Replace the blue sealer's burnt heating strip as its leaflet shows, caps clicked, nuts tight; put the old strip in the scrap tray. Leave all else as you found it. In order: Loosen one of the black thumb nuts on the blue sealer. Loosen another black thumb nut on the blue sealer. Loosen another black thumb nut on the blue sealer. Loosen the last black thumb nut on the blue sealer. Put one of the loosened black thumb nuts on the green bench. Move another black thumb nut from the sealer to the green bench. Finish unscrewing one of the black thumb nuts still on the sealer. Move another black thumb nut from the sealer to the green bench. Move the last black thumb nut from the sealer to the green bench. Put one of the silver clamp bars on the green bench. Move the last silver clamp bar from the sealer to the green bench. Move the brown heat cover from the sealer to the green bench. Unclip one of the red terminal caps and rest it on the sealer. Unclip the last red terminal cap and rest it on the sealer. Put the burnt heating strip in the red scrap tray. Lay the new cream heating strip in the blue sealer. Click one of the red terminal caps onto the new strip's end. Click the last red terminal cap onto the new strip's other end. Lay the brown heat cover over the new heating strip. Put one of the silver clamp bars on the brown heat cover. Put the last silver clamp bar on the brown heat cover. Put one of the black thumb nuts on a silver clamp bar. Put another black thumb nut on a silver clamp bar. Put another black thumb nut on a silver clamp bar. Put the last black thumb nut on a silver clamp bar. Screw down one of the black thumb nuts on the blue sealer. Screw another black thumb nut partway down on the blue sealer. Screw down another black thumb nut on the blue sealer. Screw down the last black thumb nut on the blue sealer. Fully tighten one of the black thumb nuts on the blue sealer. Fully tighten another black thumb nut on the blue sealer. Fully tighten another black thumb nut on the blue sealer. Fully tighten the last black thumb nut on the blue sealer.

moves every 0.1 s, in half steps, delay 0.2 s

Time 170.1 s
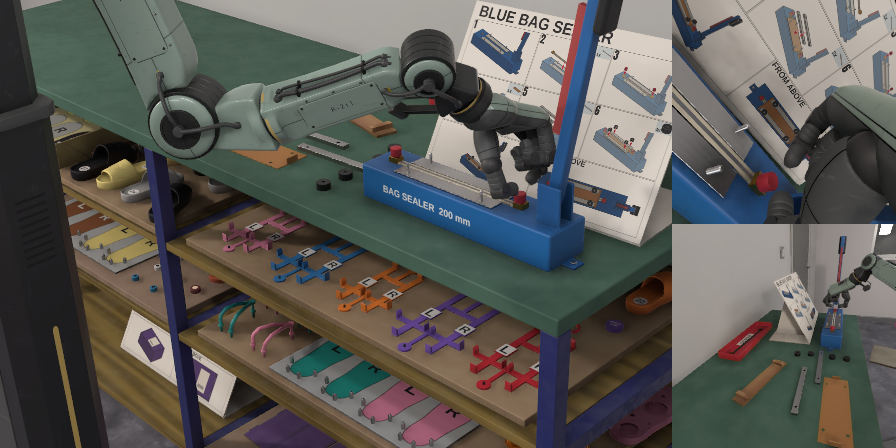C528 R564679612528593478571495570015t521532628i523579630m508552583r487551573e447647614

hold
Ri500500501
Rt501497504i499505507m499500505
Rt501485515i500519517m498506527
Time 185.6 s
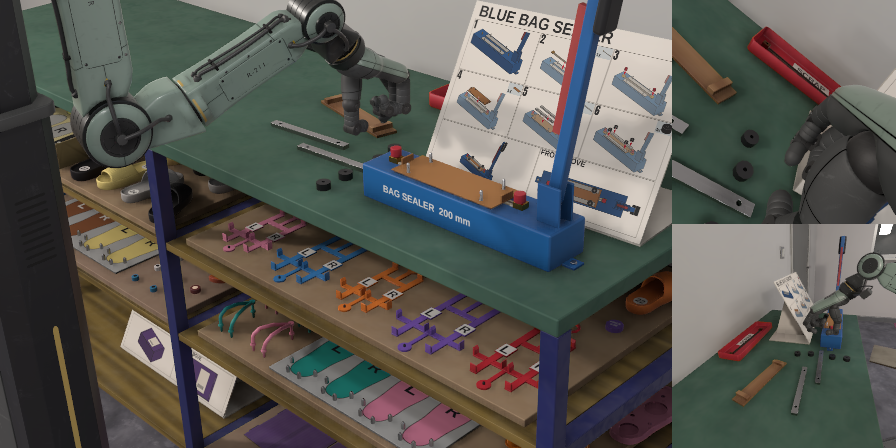C528 R511683681502600501574498568015t522533629i523581630m507553589r487548580e417652620

R463514552t500501499i500497499m500500499r500500499
R463516552t500501500i500499500m501500500r500500499
R463518552t500502500i500498500
R465518552i500501500m500500501r500500501
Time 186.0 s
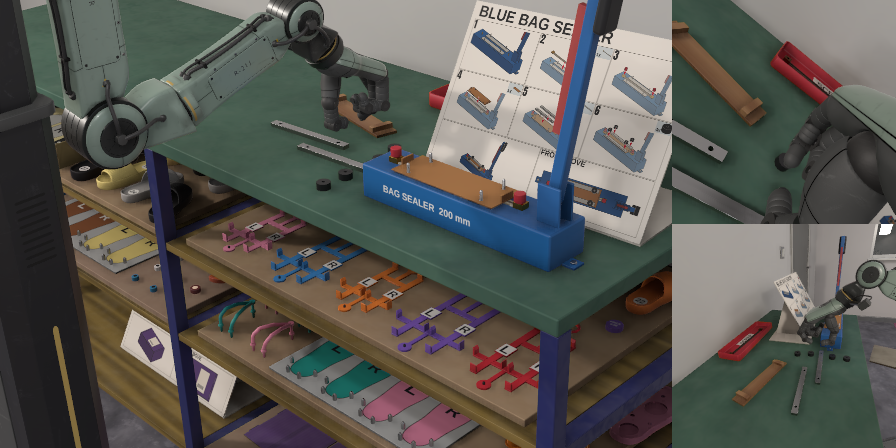C528 R502686693503600502573497568013t523533629i523578630m507553589r487548580e415652619

R465518552i500501500r500500501
R465518552503498500500
R464520551
R464524551
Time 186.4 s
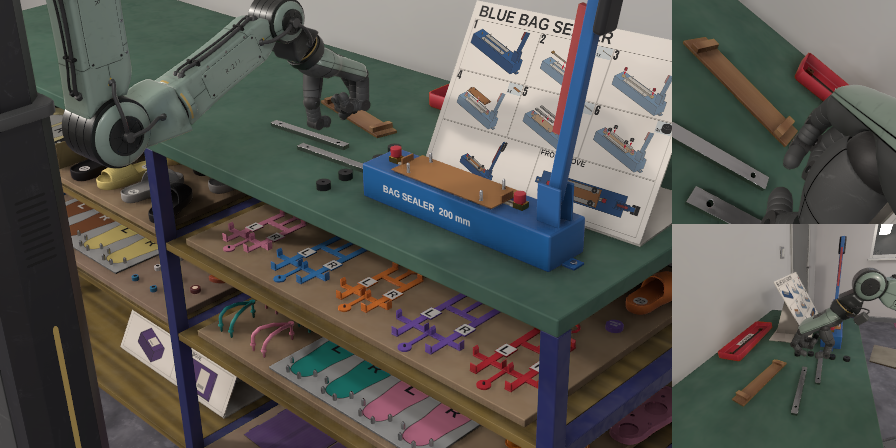C528 R494690705503600502573497568011t523535629i523578630m508553589r487548580e416652619

R466526547501500498500
R470526543
R478524534
R485522521503498500500
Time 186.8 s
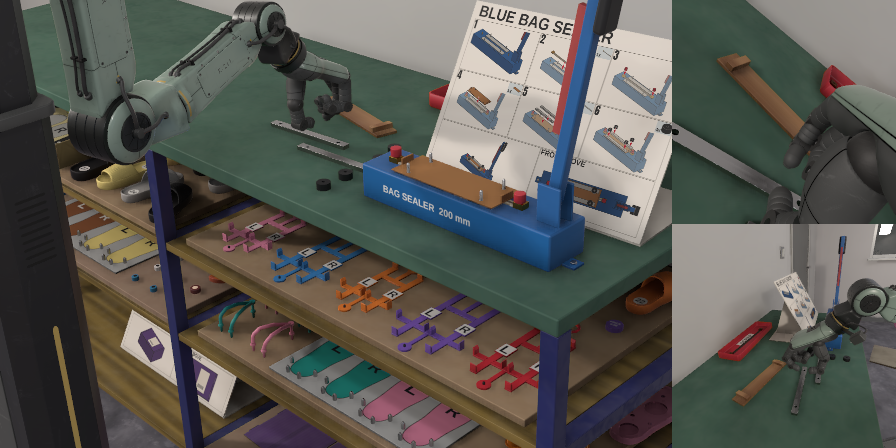C528 R487695717504600503573496568011t523535629i523578630m508553590r487548580e418652621

R491518511
R496510502
hold
hold
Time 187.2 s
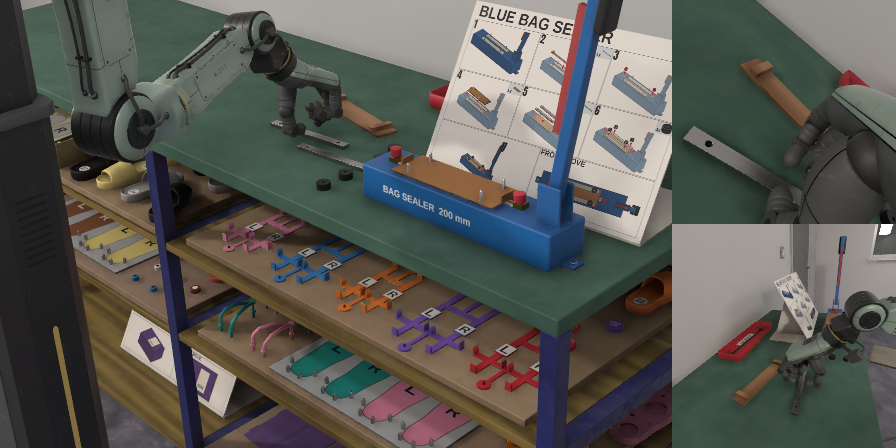C528 R483700722504600504572495569011t523535629i523578630m508553590r487548580e418652622

hold
R502502501500496500500
R502506501500492500500
R502508501500492500500
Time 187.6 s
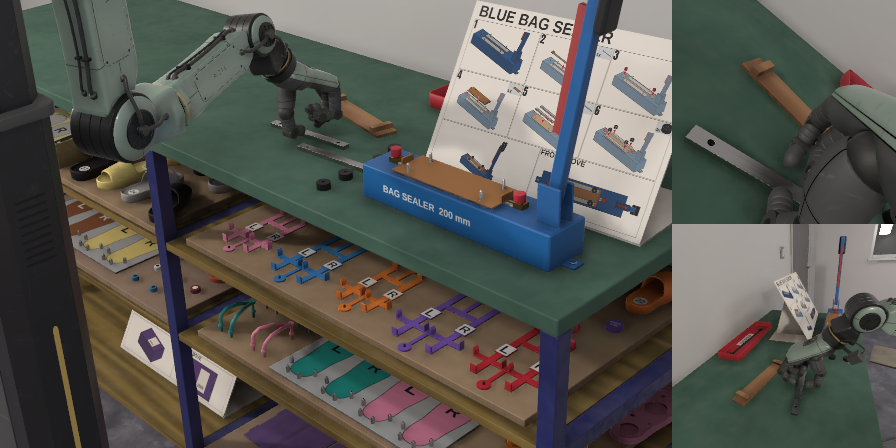C528 R483701722504600504572494569011t523535629i523578630m508553590r487548580e418652622

R500508500
R500508500500498500500
R498510499t500501500i500499500
R500508500t499504500i500495500
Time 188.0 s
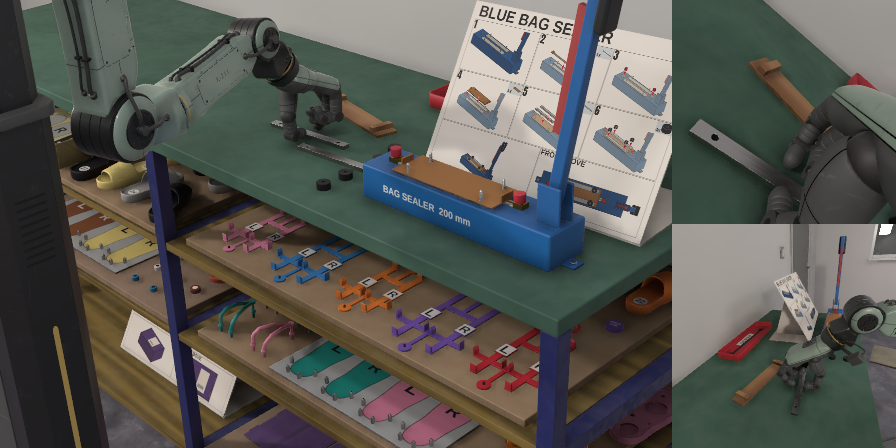C528 R483702722504600504569494572011t523535629i523578630m508553590r487548580e418652622

hold
Ri501495500
Ri500495500
Rt500501500i500495500
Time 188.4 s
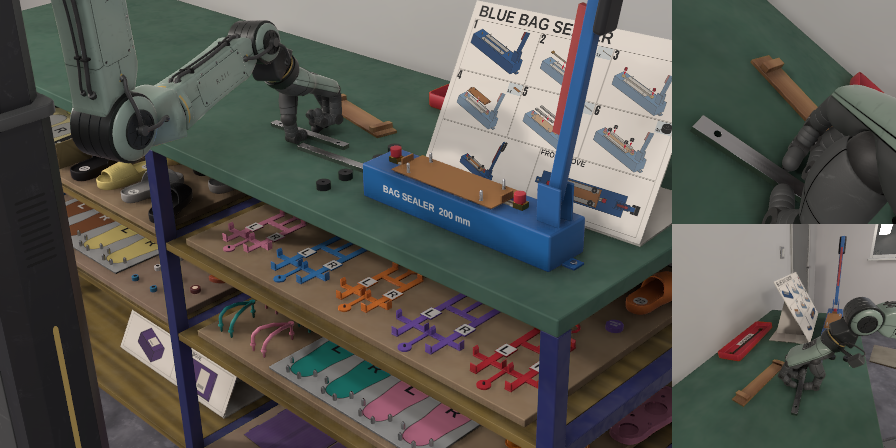C528 R483703722504600504568495573007t522538628i524575630m508553590r487548580e418652622

R501504498t500502500i500498500
Rt500499500i500499499r500500499
Rt501503499i501496498m500500497r500500497
R500504500t501506497i501493496m500500496r500500496
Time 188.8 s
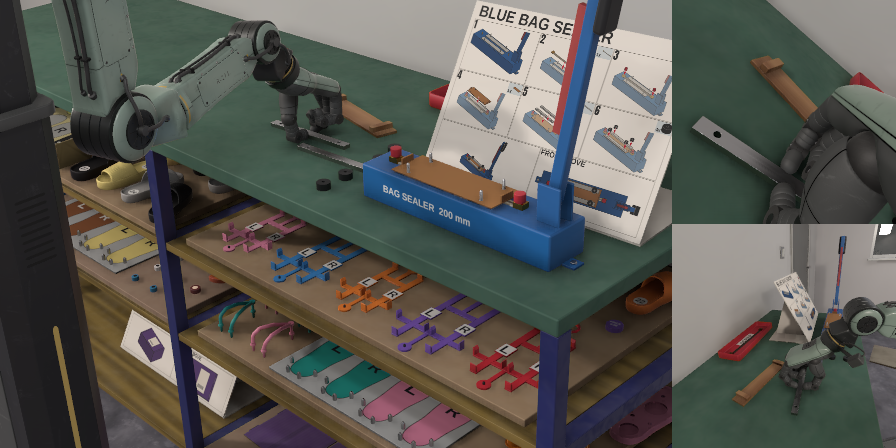C528 R483703722504600504568494573003t522539628i524570631m508553590r487548580e418652622

hold
R500498500t501508498i501492497m500500496r500500496
R500494500m500500496
R500486500t501508497m500500496r500500497
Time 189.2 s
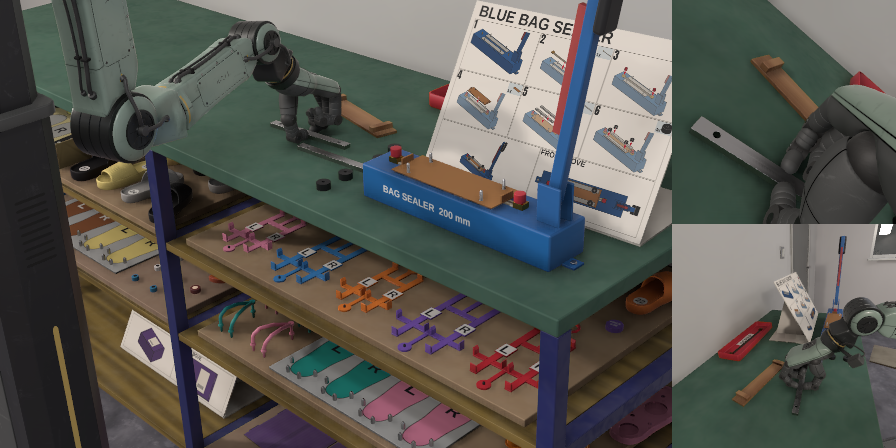C528 R483704722504600504569495573003t522540627i524570630m508553586r487548576e418652622

R503476497t501509496i501491496m500500496r500501497
R511462486
R524448471502502501500m500500496r500501497
R540448448500504503500
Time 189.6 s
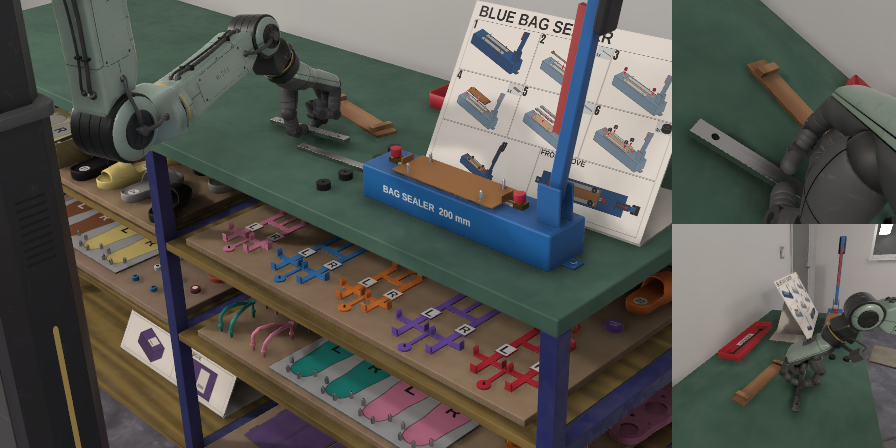C528 R484700722504600504568494573002t522540628i524569631m508553580r487549572e418652622

R554454431i502491495m500501497r500501497
R562462424500502500500
R564468421500504500500
R564474418497504500500r500501499
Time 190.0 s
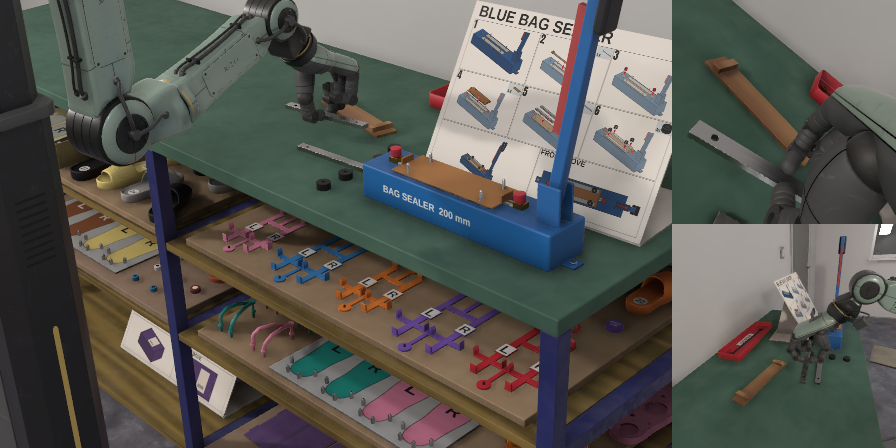C528 R492690711503600505570495571002t522540628i524569631m508553577r487550569e417652620

R565478417497504500500
R567480418
R567482418499502502500
R567484418499504502500
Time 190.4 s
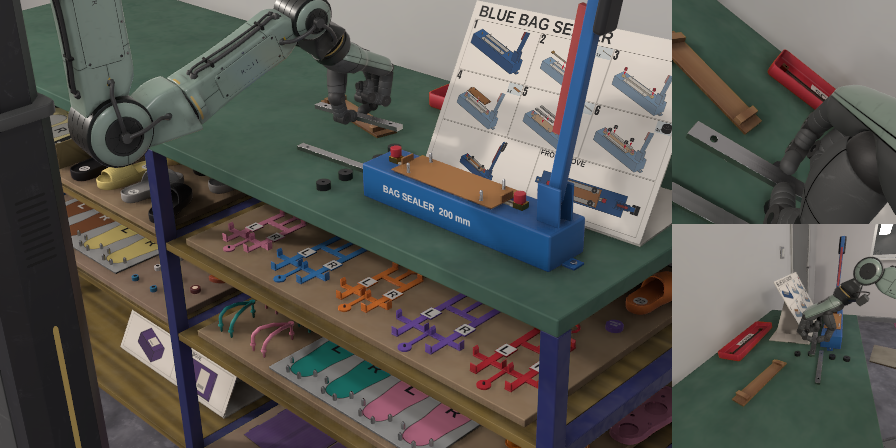C528 R508683690502600505572495570003t522540628i525569631m508554576r487551567e417652620

R565486417
R565488417498504499500
R567490418
R568494416499504502500
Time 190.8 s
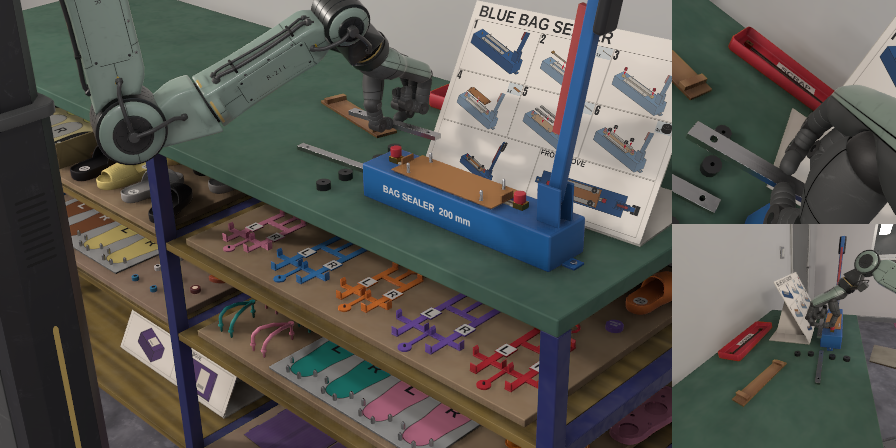C528 R522680672502600505573495568003t522540628i525569631m508554576r487551567e423652622

R567496415499504502500
R565502417497504500500
R563506422497504500500
R549514437
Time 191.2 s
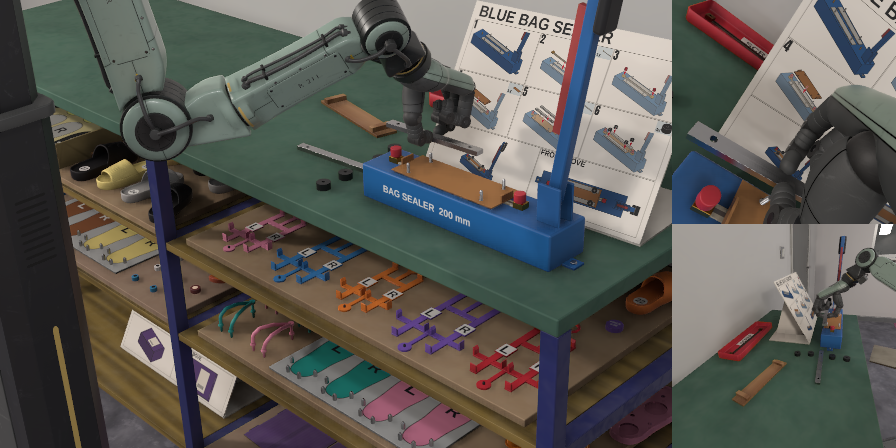C528 R537679653501600505575496566003t522540628i525569631m508554576r487551567e434651621

R533520457500504500500
R516516480
R504506495
hold
